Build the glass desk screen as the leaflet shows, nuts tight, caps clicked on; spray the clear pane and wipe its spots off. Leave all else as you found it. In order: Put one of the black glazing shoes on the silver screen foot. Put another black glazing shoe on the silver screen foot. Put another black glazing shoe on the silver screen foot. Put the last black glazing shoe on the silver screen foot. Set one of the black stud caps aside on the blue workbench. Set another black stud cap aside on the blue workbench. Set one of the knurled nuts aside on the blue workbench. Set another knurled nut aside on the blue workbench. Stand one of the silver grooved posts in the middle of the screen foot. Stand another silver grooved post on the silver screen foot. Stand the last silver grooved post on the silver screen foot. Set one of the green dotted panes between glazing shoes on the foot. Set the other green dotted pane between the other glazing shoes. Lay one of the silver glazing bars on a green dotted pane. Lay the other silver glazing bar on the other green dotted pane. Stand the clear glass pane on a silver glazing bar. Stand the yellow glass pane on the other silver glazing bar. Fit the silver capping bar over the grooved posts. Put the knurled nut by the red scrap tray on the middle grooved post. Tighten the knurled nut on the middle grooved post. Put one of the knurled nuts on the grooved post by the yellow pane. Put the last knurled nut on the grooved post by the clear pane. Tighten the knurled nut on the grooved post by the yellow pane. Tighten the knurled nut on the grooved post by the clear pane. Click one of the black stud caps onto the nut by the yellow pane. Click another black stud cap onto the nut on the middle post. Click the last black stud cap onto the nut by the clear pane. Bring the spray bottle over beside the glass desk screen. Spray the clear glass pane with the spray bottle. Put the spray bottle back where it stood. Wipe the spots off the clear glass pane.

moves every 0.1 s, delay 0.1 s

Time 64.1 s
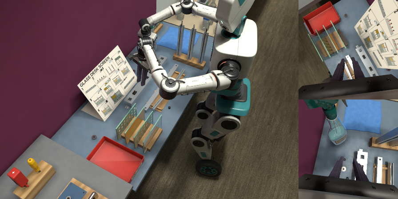C551 R498821638517595528587499450038e557734634 L487779514489599489440502580028e522725453

R491542501 L515461469503512494500e518476468
R496530501501499501500 L515460469504511495500e519478471
R498518500 L515461470504511495500e521479472
R499508500 L514464471503511495500e520479478
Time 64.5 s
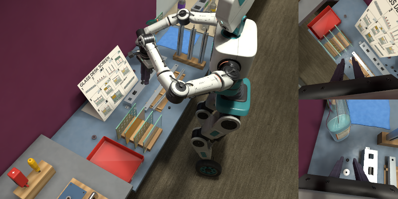C551 R496834638518594530587499451038e554743627 L492764503494600496453501588028e529717443

L512468475502510495500e518481483
L509477482502507496500e514484489
L506486489501504498500
L502494495
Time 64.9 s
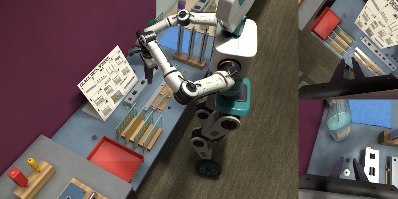C551 R496836638517594530587500451038e554745626 L497752493500600500465500594028e537709435

L500498499
hold
hold
R500505500
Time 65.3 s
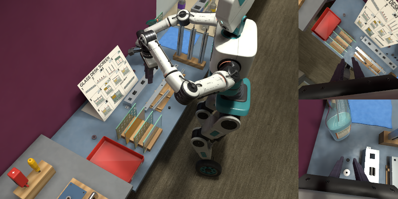C551 R496836638517594530587500451038e554745626 L497750492500600500465500594028e537709434

R500510500
R500517499
R500521499
R500519499
